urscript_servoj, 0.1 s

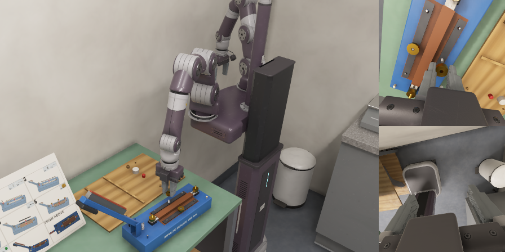R joints 20 16 -5 143 0 26 -20, 303 -279 253, 0 0 -100, 0 -100 0, 94. L joints 107 18 48 92 -1 22 -5, -40 515 124, 0 0 -100, 98 20 0, 22. Torso joints 779. Base. Camera -810 1409 1127, 52 -68 -51, -77 -63 5
servoj([0.3567, 0.2876, -0.0952, 2.4927, 0.0006, 0.4577, -0.3574]) # right
rq_move(0) # right
servoj([1.8654, 0.3188, 0.8304, 1.6141, -0.0109, 0.3809, -0.0871]) # left
rq_move(194) # left
set_torso([0.779])
set_base([0.000, 0.000, 0.0000])

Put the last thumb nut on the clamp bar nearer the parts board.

servoj([1.8620, 0.3517, 0.8461, 1.5976, -0.0117, 0.3482, -0.0834]) # left
rq_move(206) # left
set_base([0.000, 0.000, -0.0004])
